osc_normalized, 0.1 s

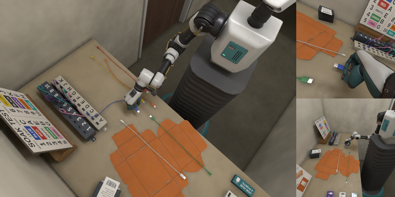R 395 -297 876, 9 22 -97, 93 -37 0, 0, tips 18 37 106, 19 52 108, 7 44 66, -10 42 59, -22 40 54. Base. Camera 797 -92 2041, -39 -13 -91, -53 84 11

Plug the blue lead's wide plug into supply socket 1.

[0.067, 0.029, 0.060, -0.045, -0.020, 0.062, 1.00, 0.002, 0.008, 0.000, 0.006, -0.007, -0.003, 0.000, 0.000, 0.007, 0.000, 0.000, 0.000, 0.000, 0.000, 0.000, 0.000, 0.000, 0.000]
